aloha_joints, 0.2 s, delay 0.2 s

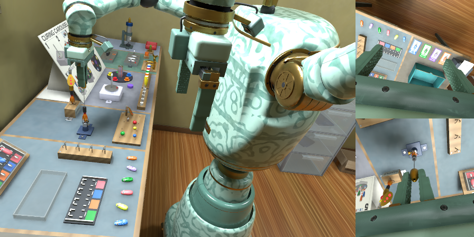R joints 112 19 -112 74 -99 92 -147, 566 -115 200, 0 0 -100, 17 99 0, 14. L joints 6 129 23 123 164 -101 70, 339 312 382, 0 0 -100, 0 100 0, 110. Torso joints 319. Base. Camera 456 663 578, -24 -81 -53, -97 18 16
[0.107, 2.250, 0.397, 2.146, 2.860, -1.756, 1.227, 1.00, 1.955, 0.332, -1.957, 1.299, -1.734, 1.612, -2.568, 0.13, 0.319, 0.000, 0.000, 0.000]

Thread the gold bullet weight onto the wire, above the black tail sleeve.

[0.107, 2.250, 0.397, 2.146, 2.860, -1.756, 1.227, 1.00, 1.948, 0.334, -1.957, 1.301, -1.736, 1.605, -2.565, 0.00, 0.319, 0.000, 0.000, 0.000]
